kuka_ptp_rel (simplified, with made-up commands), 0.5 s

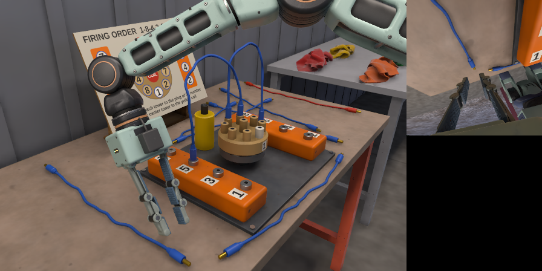R joints -15 63 27 60 -5 85 41, 459 318 896, -51 4 -86, -10 -99 2, 32. Torso joints 364. Base. Camera 93 650 1311, 58 -68 -45, -76 -65 0

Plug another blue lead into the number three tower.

PTP_REL {A1 -2.56, A2 12.32, A3 0.21, A4 -16.36, A5 -0.06, A6 12.20, A7 -6.36}
